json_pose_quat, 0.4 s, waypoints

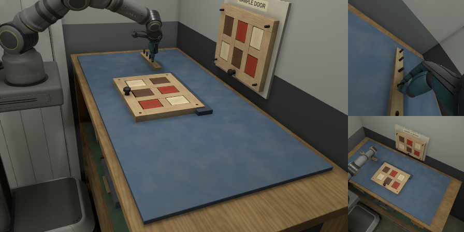R 583 77 46, 0 1 -100, 49 87 0, 0, tips 13 29 104, 14 46 106, 5 36 59. Base. Camera 154 -1141 482, 36 79 -49, 92 -38 6
{"arm": {"position": [0.583, 0.077, 0.046], "rotation": [0.002, -0.255, -0.967, -0.002], "gripper": 0.000, "thumb": [0.013, 0.029, 0.104], "index": [0.014, 0.046, 0.106], "middle": [0.005, 0.036, 0.059]}, "base": [0.000, 0.000, 0.000]}

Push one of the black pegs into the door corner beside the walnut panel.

{"arm": {"position": [0.583, 0.033, 0.090], "rotation": [0.001, -0.316, -0.949, -0.002], "thumb": [0.014, 0.036, 0.103], "index": [0.015, 0.039, 0.104], "middle": [0.005, 0.037, 0.056]}}
